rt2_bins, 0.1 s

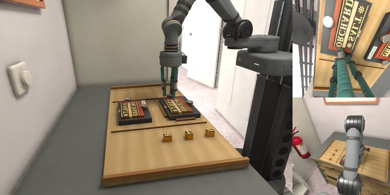R 570 73 865, 1 0 -100, 55 84 0, 36. Base. Camera 799 900 1182, -13 -92 -37, -99 15 -3

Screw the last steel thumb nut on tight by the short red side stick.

0 128 128 128 128 128 109 207 128 128 128
